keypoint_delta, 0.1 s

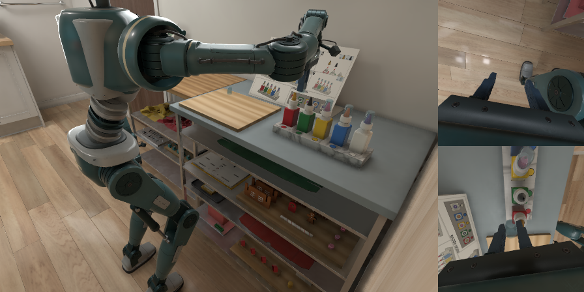R 297 279 850, 0 100 -1, -56 -1 -83, 23. L -450 847 1082, 0 100 -1, 71 -1 -71, 61. Base. Camera 1309, 1 53 85, 100 -1 0

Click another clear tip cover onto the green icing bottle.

R511490463495500491506500507 L500500500
